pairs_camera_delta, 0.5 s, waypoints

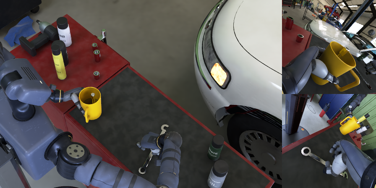R 34 257 1930, 3 50 87, -89 -38 25, 19, tips 16 23 106, 17 71 108, 6 44 74, -10 40 66, -21 39 60. L -236 45 2048, 79 61 -4, -55 69 -47, 94, tips 15 10 124, 20 -102 125, 4 -96 126, -13 -96 123, -27 -93 108. Camera 1791, 1 -56 -83

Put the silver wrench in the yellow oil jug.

R: position x=+5 y=+34 z=+46 rotation rx=+0.5 ry=+0.6 rz=+0.1 grip=-1 thumb thumb_x=+0 thumb_y=+1 thumb_z=-1 index index_x=-1 index_y=+0 index_z=+0 middle middle_x=+0 middle_y=+0 middle_z=+0 ring ring_x=+0 ring_y=+0 ring_z=+0 little little_x=+1 little_y=+0 little_z=-1 | L: position x=+0 y=+0 z=+0 rotation rx=-0.1 ry=-0.1 rz=+0.1 grip=-14 thumb thumb_x=+1 thumb_y=-17 thumb_z=+4 index index_x=+0 index_y=+8 index_z=+2 middle middle_x=+1 middle_y=+12 middle_z=-1 ring ring_x=+0 ring_y=+3 ring_z=+0 little little_x=+0 little_y=+0 little_z=+0
